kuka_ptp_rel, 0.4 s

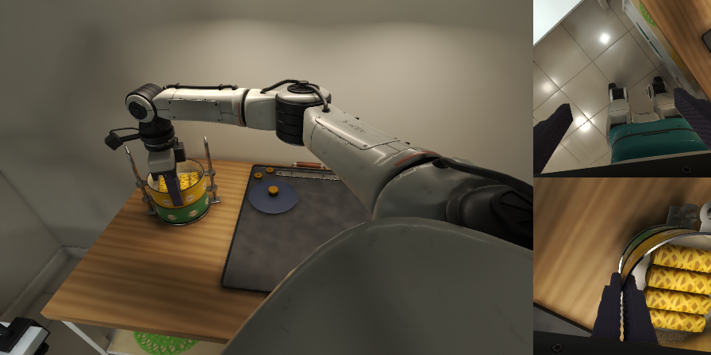R joints 84 36 -87 60 86 -87 -28, 591 -305 97, 0 0 -100, 79 -61 0, 4. L joints 138 22 -89 88 -44 108 -105, 333 69 469, 0 0 -100, 0 -100 0, 128. Torso joints 397. Base. Head -53 39. Camera 122 -68 557, 47 -62 -63, -79 -61 0

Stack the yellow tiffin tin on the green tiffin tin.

R: PTP_REL {A1 0.03, A2 0.04, A3 0.00, A4 0.14, A5 -0.02, A6 -0.03, A7 0.11}
R: GRIP(14.4)
L: PTP_REL {A1 0.03, A2 0.09, A3 0.03, A4 0.10, A5 0.03, A6 0.00, A7 0.03}
